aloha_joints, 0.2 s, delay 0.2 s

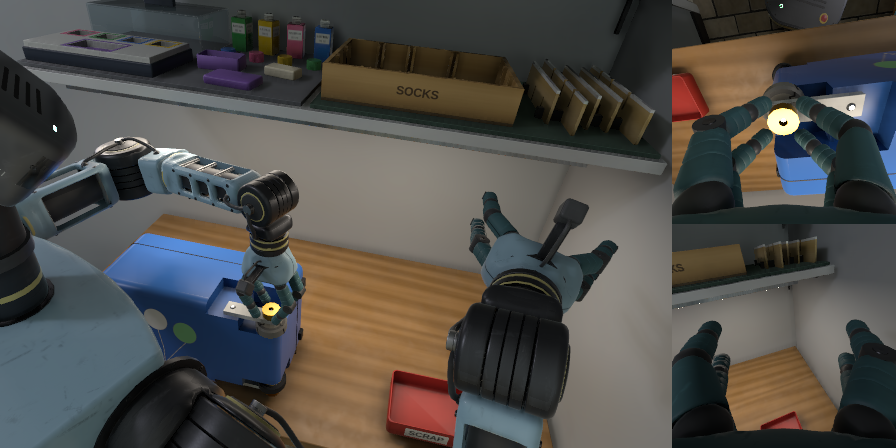R joints 22 43 45 140 -118 89 -73, 425 -396 512, 99 5 -10, 4 -99 -11, 112, tips 19 -66 131, 19 66 131, -19 66 131, -19 -66 131. L joints 92 10 -82 101 -87 98 -166, 367 -50 237, 0 0 -100, -22 98 0, 21, tips 19 19 131, 19 -19 131, -19 -19 131, -19 19 131. Torso joints 692. Base. Camera -38 -393 774, 72 41 -56, 53 -84 8
[1.603, 0.168, -1.423, 1.764, -1.516, 1.710, -2.891, 0.19, 0.019, 0.019, 0.131, 0.019, -0.019, 0.131, -0.019, -0.019, 0.131, -0.019, 0.019, 0.131, 0.379, 0.759, 0.794, 2.435, -2.062, 1.560, -1.281, 1.00, 0.019, -0.066, 0.131, 0.019, 0.066, 0.131, -0.019, 0.066, 0.131, -0.019, -0.066, 0.131, 0.692, 0.000, 0.000, 0.000]

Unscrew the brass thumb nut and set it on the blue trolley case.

[1.604, 0.168, -1.424, 1.767, -1.519, 1.709, -2.895, 0.08, 0.019, 0.013, 0.131, 0.019, -0.012, 0.131, -0.019, -0.014, 0.131, -0.019, 0.013, 0.131, 0.378, 0.759, 0.794, 2.435, -2.062, 1.560, -1.281, 1.00, 0.019, -0.066, 0.131, 0.019, 0.066, 0.131, -0.019, 0.066, 0.131, -0.019, -0.066, 0.131, 0.692, 0.000, 0.000, 0.000]
